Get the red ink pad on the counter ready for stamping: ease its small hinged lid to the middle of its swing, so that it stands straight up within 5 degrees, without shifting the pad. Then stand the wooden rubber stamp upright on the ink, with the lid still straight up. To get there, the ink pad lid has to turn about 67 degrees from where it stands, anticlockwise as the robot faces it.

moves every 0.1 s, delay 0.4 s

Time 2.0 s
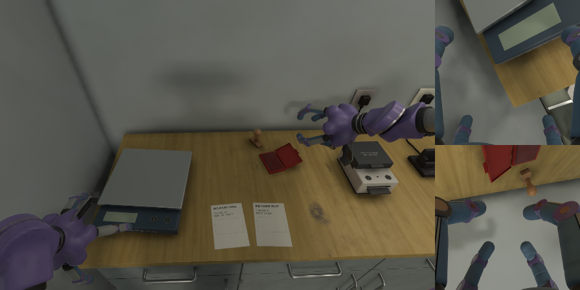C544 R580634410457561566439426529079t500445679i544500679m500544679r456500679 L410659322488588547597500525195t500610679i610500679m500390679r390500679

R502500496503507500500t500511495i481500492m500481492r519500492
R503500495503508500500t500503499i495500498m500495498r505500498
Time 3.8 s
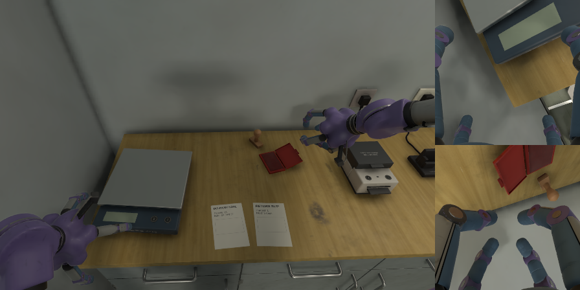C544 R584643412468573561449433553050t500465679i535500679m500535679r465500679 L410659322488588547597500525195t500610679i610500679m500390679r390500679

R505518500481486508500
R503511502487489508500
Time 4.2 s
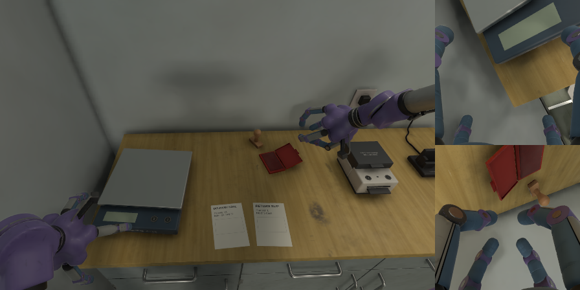C544 R584646414451577542447436556050t500465679i535500679m500535679r465500679 L410659322488588547597500525195t500610679i610500679m500390679r390500679

R502506503494493506500
R502506502494493505500
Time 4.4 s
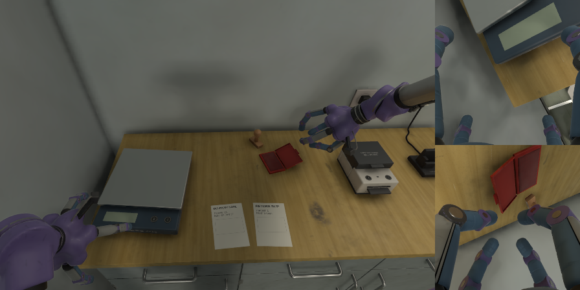C544 R584649414444577529446439558050t500465679i535500679m500535679r465500679 L410659322488588547597500525195t500610679i610500679m500390679r390500679

R502507502493493506500
R503509503491491507500
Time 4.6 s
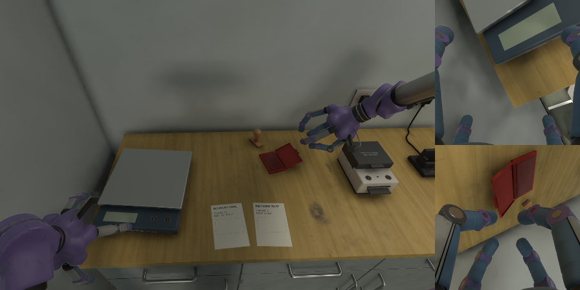C544 R584650414439576524446439558050t500465679i535500679m500535679r465500679 L410659322488588547597500525195t500610679i610500679m500390679r390500679

R504512503488488507500
R504513504485486507500
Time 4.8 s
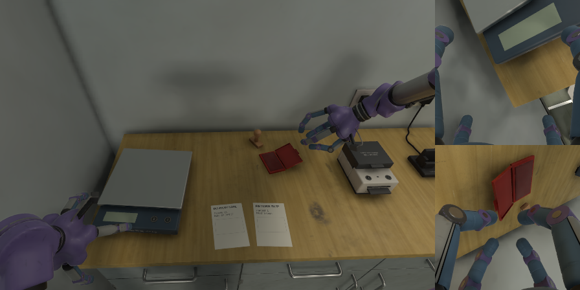C544 R585650414437575519446439558050t500465679i535500679m500535679r465500679 L410659322488588547597500525195t500610679i610500679m500390679r390500679

R503512509485486508500
R502511512484486509500
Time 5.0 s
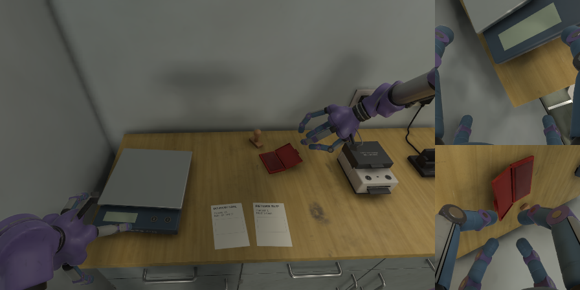C544 R584650414437575519446439558050t500465679i535500679m500535679r465500679 L410659322488588547597500525195t500610679i610500679m500390679r390500679

R502511512482485508500
R502510512481484507500
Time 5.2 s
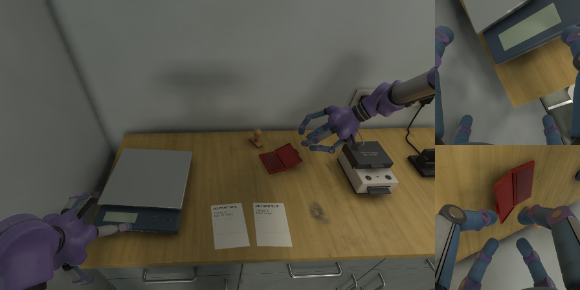C544 R585651412438577516443442558050t500465679i535500679m500535679r465500679 L410659322488588547597500525195t500610679i610500679m500390679r390500679

hold
hold
R503509511484487506500
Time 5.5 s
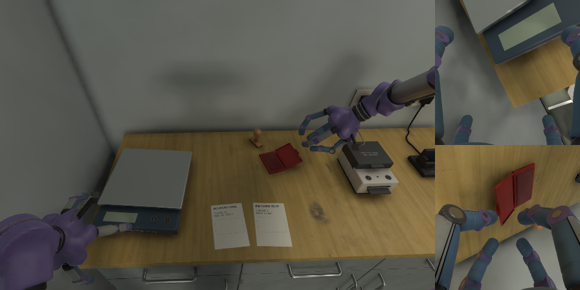C544 R585651412438577515443442558050t500465679i535500679m500535679r465500679 L410659322488588547597500525195t500610679i610500679m500390679r390500679

R502507509487489505500
R502506506490492504500
R501503504494496502500
R501501501499499500500
R500500500500500500500
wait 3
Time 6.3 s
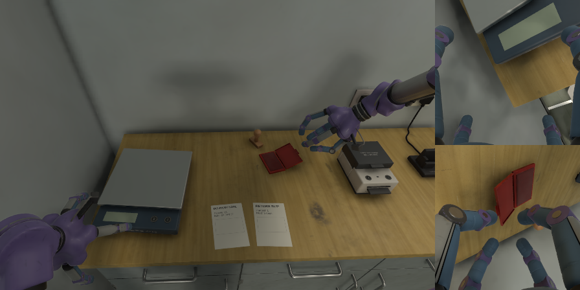C544 R585651412438577515443443558050t500465679i535500679m500535679r465500679 L410659322488588547597500525195t500610679i610500679m500390679r390500679

R497498500503502502500
R494497501507504504500
